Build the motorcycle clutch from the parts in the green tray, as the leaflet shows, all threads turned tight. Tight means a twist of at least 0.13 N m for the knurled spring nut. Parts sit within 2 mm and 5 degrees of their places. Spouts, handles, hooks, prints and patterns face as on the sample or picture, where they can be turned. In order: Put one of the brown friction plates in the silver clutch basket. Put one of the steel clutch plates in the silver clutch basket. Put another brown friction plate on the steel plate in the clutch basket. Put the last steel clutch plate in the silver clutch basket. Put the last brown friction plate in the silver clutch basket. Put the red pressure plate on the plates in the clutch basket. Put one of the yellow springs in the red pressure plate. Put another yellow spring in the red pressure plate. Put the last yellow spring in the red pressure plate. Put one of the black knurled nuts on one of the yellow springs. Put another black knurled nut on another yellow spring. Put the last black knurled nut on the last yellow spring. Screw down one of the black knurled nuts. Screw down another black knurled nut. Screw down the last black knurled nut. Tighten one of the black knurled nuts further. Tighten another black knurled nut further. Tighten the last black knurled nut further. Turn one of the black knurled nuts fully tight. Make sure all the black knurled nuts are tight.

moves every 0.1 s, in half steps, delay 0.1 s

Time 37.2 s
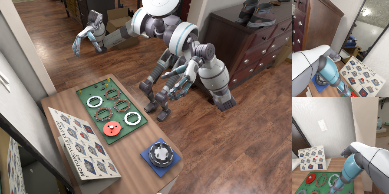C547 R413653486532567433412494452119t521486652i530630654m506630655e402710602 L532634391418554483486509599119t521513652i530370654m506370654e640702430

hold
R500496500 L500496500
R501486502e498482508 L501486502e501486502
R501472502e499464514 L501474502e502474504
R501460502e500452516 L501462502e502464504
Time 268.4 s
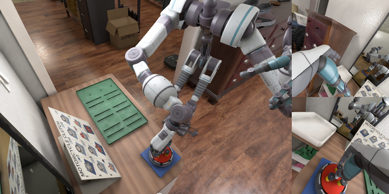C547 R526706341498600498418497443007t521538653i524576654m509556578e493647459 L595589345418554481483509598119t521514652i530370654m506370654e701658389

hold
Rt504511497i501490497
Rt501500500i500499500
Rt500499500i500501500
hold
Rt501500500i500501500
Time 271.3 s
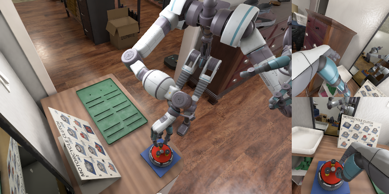C547 R529702353506594467404496471014t521534653i523582655m509554593e486659473 L595589345418554481483509598119t521514652i530370654m506370654e700658389

R509512484
R518502481
R528500485
R518500501e507498490
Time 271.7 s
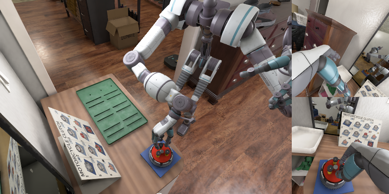C547 R531705350507594466404496472014t521534653i523582655m509554593e489661472 L595589345418554481483509598119t521514652i530370654m506370654e701658389

R492500520e484498512
R480500536e471502528
R493500546e477508531
R489500536e481504526
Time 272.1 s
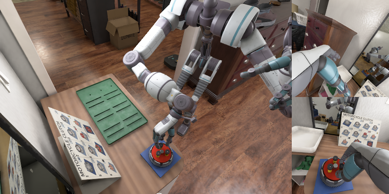C547 R532705353506594466404496472015t521534653i523585655m509554593e487661473 L595589345418554481483509598119t521514652i530370654m506370654e701658389

R461500510i500494499e477494522
R458500483
R490502469i500499500
R513500463i500501500
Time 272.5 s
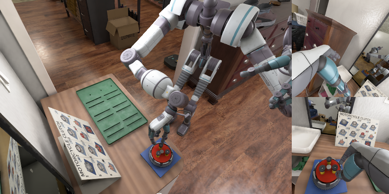C547 R526705356506594466404496472013t521534653i523581655m509554593e483661477 L595589345418554481483509598119t521514652i530370654m506370654e701658390

R505498456
R500498467t505505500
R508500494t504508499e505496491
R512502517500494500500t502507499e489498509
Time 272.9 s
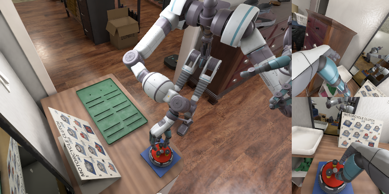C547 R528705348507594467404497471018t521530654i523582655m509554593e488660472 L595589345418554480482509598119t521514652i530370654m506370654e701658389

R505502524500480500500t501505499e470498530
R499504518500470500500t500502500e460494537
R496502510500466500500t498502500e460488534
R497502503499464499500e463486531
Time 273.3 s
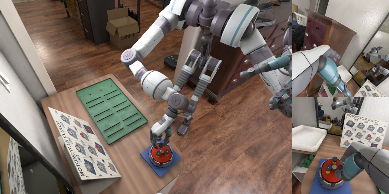C547 R529706352510594468408496460012t524535653i523582655m509554593e483659476 L595589345418554481483509598119t521514652i530370654m506370654e700658389

R496500499499464499500t498501500
R497500497499466499500t498501500
R499498499500466500500t498500500
R497500500501466499500e471478522
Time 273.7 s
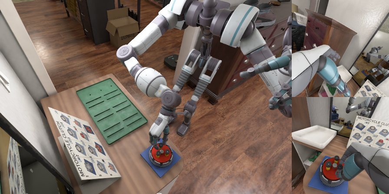C547 R529706352518594471421496438012t522535653i523582655m509554593e476656482 L595589345418554481483509598119t521514652i530370654m506370654e701658389

R499500499500466497500
R497498497499472499500t500499500
R499498499
Rt501499500
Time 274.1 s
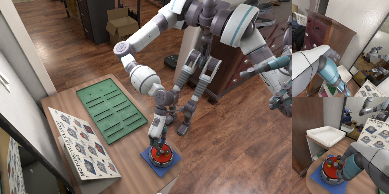C547 R529706352524594476438496422013t521535653i523582655m509554593e472652486 L595589345418554481483509598119t521514652i530370654m506370654e701658389

hold
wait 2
Rt500503500i500499500
Rt500506500i500496500
hold
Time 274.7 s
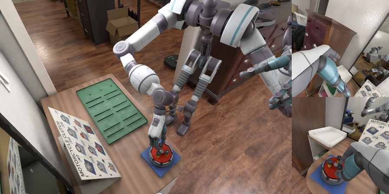C547 R529706352525594476439496421012t521535654i523582655m509554593e471652486 L595589345418554481483509598119t521514652i530370654m506370654e701658389

Rt500500499i500496500
Rt500499499i500496500
Rt500506498
Rt501516497i501490497m500500497
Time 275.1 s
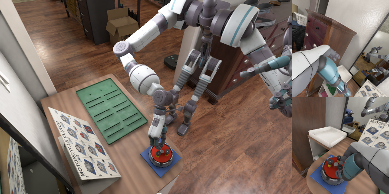C547 R529706352525594476439496421010t521535653i523578655m509554593e471652486 L595589345418554481483509598119t521514652i530370654m506370654e701658389

Rt502524494i503483494m500499496
Rt503526492i504480492
Ri503479492m500500496
Rm500500496
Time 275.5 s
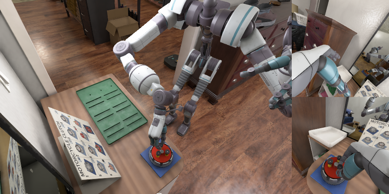C547 R529706352525594476439496421006t521539653i524576654m509554589e471652486 L595589345418554481483509598119t521514652i530370654m506370654e701658389

Rm500500496
Rm500500496
R497500500500502500500
R500500500500516500500m500500496
